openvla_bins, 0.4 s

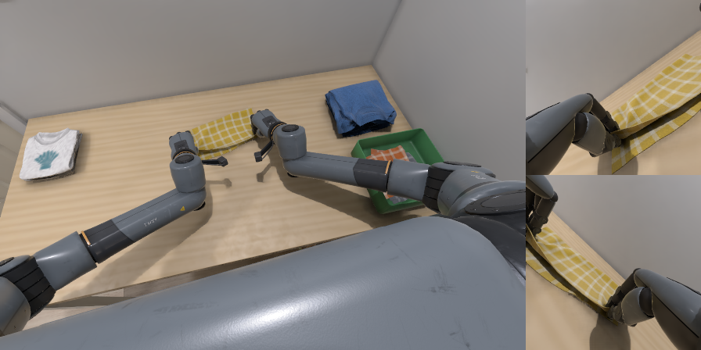R -17 -143 804, -15 16 98, -44 -90 8, 0, tips 15 44 123, 24 51 125, 6 51 126, -13 47 121. L -229 -77 766, -15 16 98, 38 92 -10, 0, tips 14 -39 124, 24 -50 125, 6 -50 125, -13 -47 121. Base. Camera 667, 0 -46 -89

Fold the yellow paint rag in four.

133 136 124 128 128 128 0 128 128 128 128 128 128 128 128 128 128 128 128 133 137 124 128 128 128 0 128 128 128 128 128 128 128 128 128 128 128 128 128 128 128
